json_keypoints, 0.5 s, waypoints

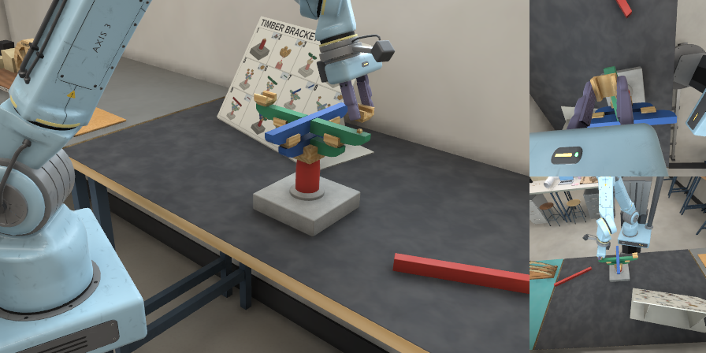R 568 -98 1052, 12 -35 -93, -96 -30 -1, 30. Base. Camera 14 -752 1352, 45 77 -45, 86 -50 0
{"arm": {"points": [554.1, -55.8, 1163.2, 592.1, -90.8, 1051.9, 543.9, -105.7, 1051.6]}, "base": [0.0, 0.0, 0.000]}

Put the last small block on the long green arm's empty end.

{"arm": {"points": [554.0, -55.5, 1154.1, 589.1, -91.2, 1042.8, 546.5, -104.4, 1042.5]}, "base": [0.0, 0.1, 0.000]}
